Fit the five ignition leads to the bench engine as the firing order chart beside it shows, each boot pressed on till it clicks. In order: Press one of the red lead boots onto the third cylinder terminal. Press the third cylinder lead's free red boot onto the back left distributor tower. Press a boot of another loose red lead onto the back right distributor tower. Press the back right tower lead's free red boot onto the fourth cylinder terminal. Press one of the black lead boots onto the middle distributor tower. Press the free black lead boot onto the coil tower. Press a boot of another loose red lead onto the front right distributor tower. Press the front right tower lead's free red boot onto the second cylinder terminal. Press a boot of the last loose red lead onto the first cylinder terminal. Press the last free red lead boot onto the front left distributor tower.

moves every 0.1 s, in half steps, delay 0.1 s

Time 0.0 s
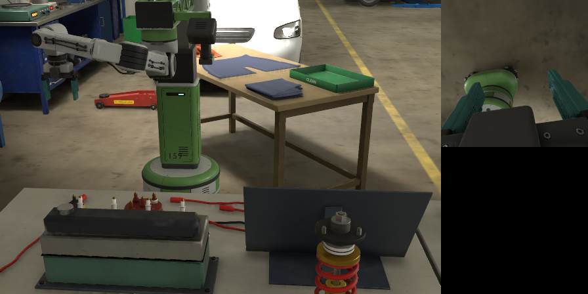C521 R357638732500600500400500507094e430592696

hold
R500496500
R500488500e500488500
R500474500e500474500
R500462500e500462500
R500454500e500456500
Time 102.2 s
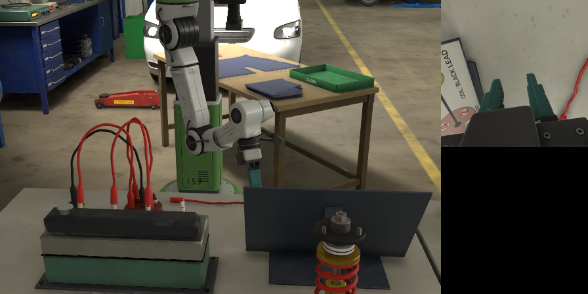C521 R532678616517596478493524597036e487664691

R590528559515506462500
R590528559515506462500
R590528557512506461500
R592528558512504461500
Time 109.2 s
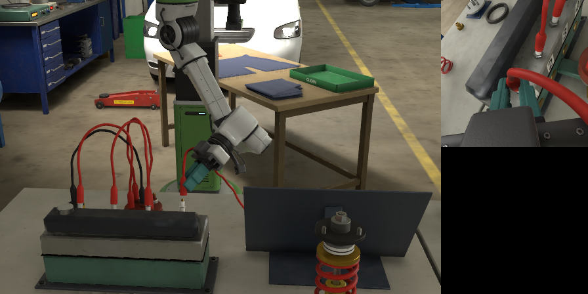C521 R480650565438555444448525582017e511649674

hold
R501500502
hold
hold
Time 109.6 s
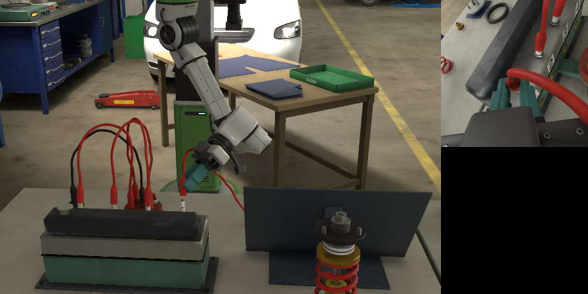C521 R480650565438555444449525582017e511649674

hold
hold
R500504500
R498510501
R499518498
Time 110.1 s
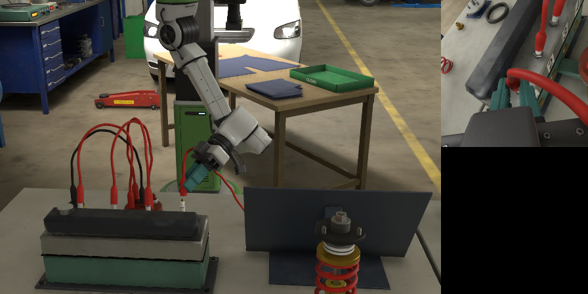C521 R480650565438555444449525582017e511649674

R500524496
R499528492
R499530492
R501530491
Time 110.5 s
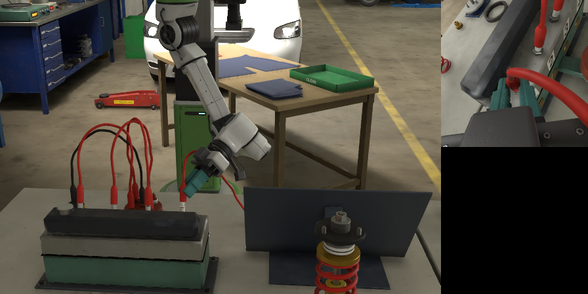C521 R480654564437554444449525582017e509650674

R502524495
hold
R501518497
hold
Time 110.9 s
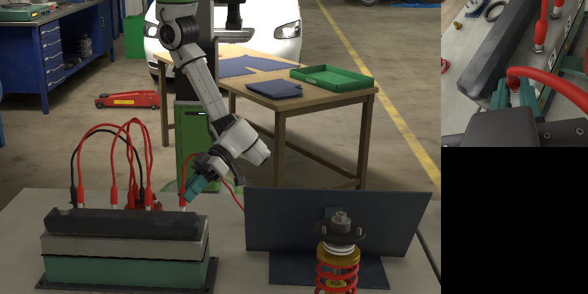C521 R479657563437554444449525582017e508651674

hold
hold
R501512497
R502506499
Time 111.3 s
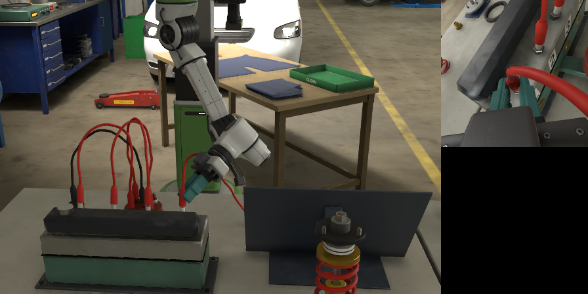C521 R479657563437554444449526582017e508651674

R500502500
R501500502501498497510
R501500502502498499508
hold
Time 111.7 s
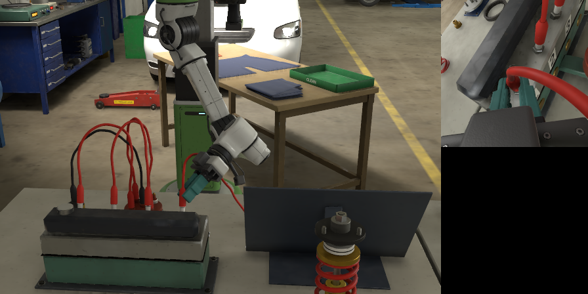C521 R479657563438555444448525582017e509651674

hold
hold
R500498500
hold
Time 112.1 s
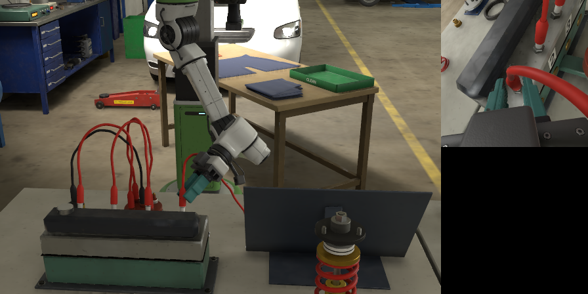C521 R480657563438555444448525582025e509651674

hold
hold
R505494507
R512486513
R524478527500502496500
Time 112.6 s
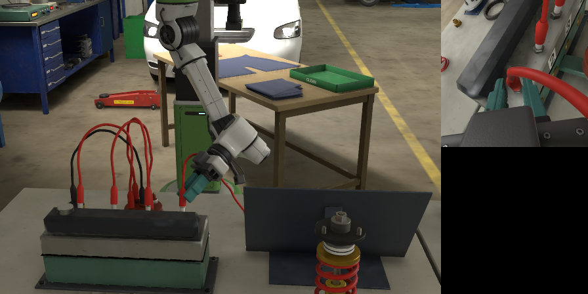C521 R480656564438555444448525582025e509651674

R535476544503504492511
R543490565509506486500
R549508579514508477500
R552526591517510472500
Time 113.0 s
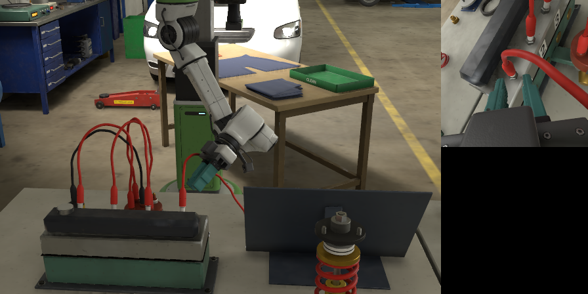C521 R487653572440560447451525584025e511651678

R557540598519510471500
R559548599519512471500e510508552
R564552595518512469500
R568554589520512468500
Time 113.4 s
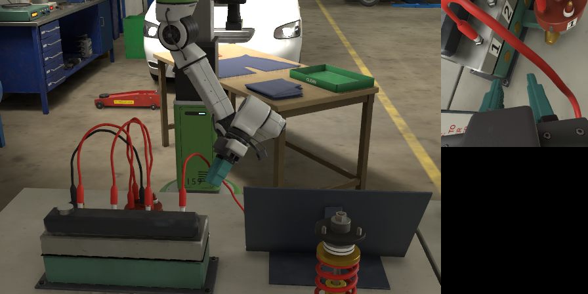C521 R498660592451577459462524589036e513653688

R570558584520512468500e517500549
R577562573520510468500e541484555
R581566562519510471500e549476552
R573566548517510474500e536480537
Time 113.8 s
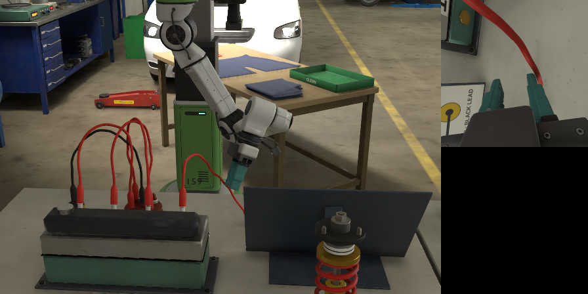C521 R513672609468590472474520595036e517653699

R557562535516510474500
R533546519512506480500
R514530507506504489500
R503514501
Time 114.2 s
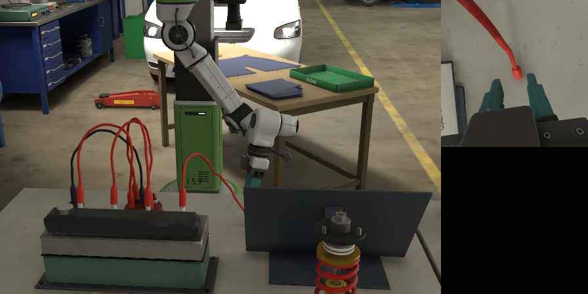C521 R525684616483597484483513598036e522650705

R498504501
hold
hold
hold
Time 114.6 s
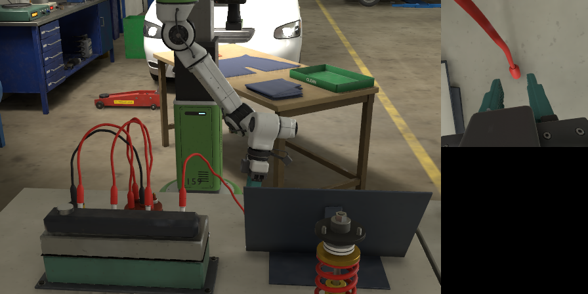C521 R526686617484598485484513598036e522650705

R502516499502500499500
R503536497501500497500
R500554496
R498558494499500498500
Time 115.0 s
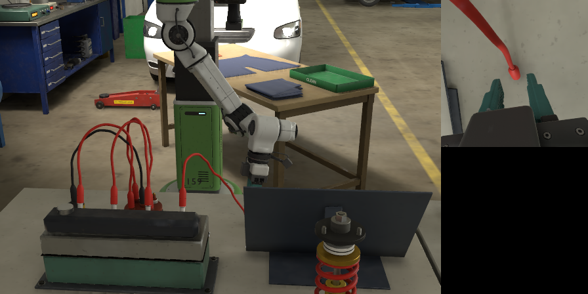C521 R526690616485598486485512598036e521651705

R496548495501500497500
R494528496501500497464
R497514497
hold
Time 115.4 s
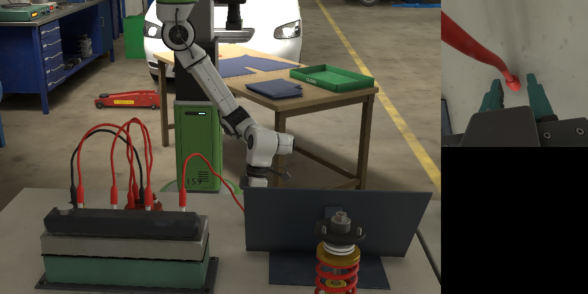C521 R525700615486598486485512598036e518653705

R500502500
hold
hold
hold
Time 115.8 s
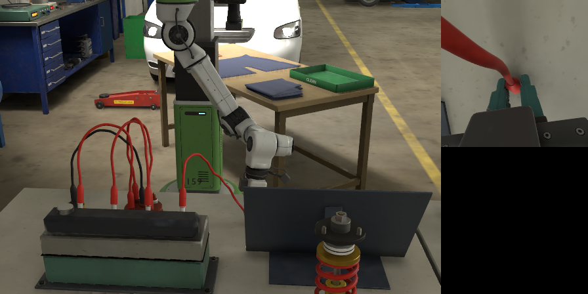C521 R525701615487598486485512598018e518653705

hold
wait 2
R500488500499498503500
R496474500497494503500
R484456498497488508500
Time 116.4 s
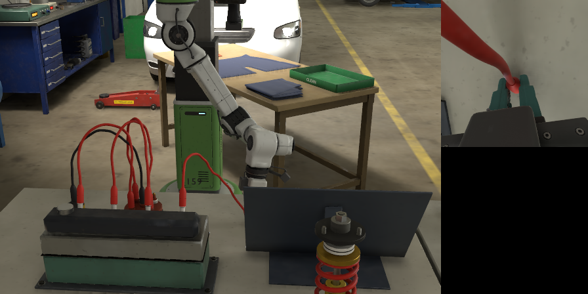C521 R525699615486598485484512598017e518653705

R467444494494482513500
R444442488491476516500
R421448484490472519500
R409454483491470521500
